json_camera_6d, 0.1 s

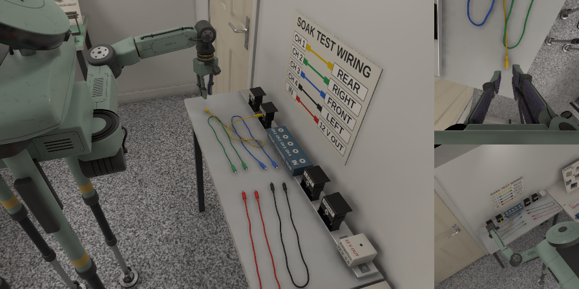R -44 -216 1236, 0 74 67, -81 39 -43, 22. Base. Camera 756, -1 -75 -66
{"arm": {"position": [-0.044, -0.216, 1.236], "rotation": [0.581, 0.545, -0.604, -0.814, 0.386, -0.434], "gripper": 0.022}, "base": [0.000, 0.000, 0.000]}

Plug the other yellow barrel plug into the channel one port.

{"arm": {"position": [-0.036, -0.176, 1.258], "rotation": [0.575, 0.545, -0.610, -0.818, 0.382, -0.429], "gripper": 0.022}, "base": [0.000, 0.000, 0.000]}
